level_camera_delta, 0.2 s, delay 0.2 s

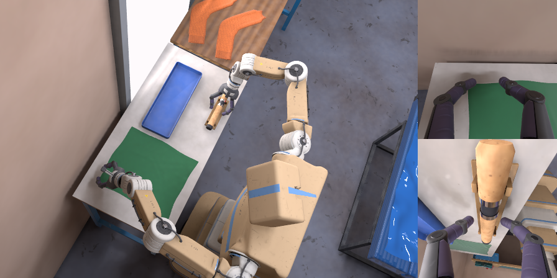R 310 1736 829, -29 86 -42, 90 10 -42, 47, tips 0 -32 146, 0 31 146. L -185 1709 491, -56 74 39, 43 -14 89, 40, tips 0 29 146, 0 -28 147. Base. Camera 1771, 14 92 36, 99 -15 0

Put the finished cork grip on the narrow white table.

R500500501500500500489t500506500i500495500 L500500500500500500501t500499499i500499500 B500500500
